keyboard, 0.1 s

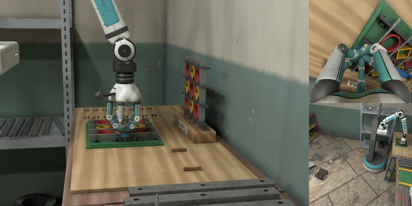R -91 344 1203, 0 100 0, 19 0 98, 7, tips 0 -10 138, 10 -10 140, 9 8 141, -4 12 140, -11 -6 140. Base. Camera 414, 0 21 98, 100 -1 0

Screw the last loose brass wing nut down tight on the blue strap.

> e11
